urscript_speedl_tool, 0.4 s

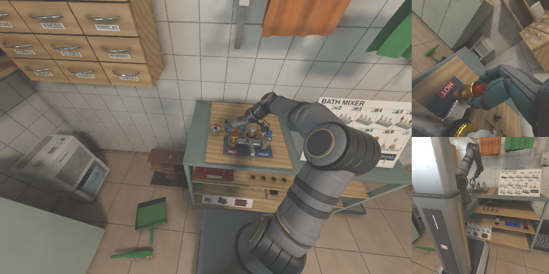R 135 540 458, 0 100 1, -99 -1 14, 34, tips 13 16 104, 19 62 105, 4 62 105. Base. Camera 1405, 0 77 63, 100 0 0

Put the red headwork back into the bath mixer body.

speedl(in_tool([0.001, 0.000, 0.013, -0.01, 0.01, -1.36]), a=5)
rq_move(195)
set_thumb([0.000, 0.000, 0.000])
set_index([0.000, 0.000, 0.000])
set_middle([0.000, 0.000, 0.000])
set_base([0.000, 0.000, 0.000])
